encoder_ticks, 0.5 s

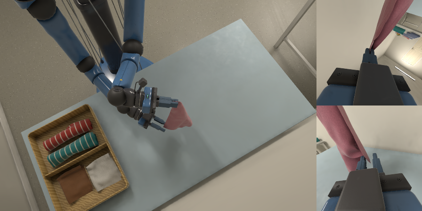R joints -13 12 83 62 -23 -62, 686 6 159, 83 55 -10, 56 -83 0, 22. L joints -35 48 74 -84 -95 -107, 680 62 424, 56 82 -14, -82 51 -26, 2. Torso joints 672. Base. Camera 932 -107 1318, -29 12 -95, 49 87 -4
1898,2187,2995,2748,1781,1346,22,1647,2592,2892,1096,966,836,2,672,0,0,2048

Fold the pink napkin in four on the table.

1898,2188,2995,2747,1781,1348,16,1647,2592,2891,1096,965,836,0,672,0,0,2048
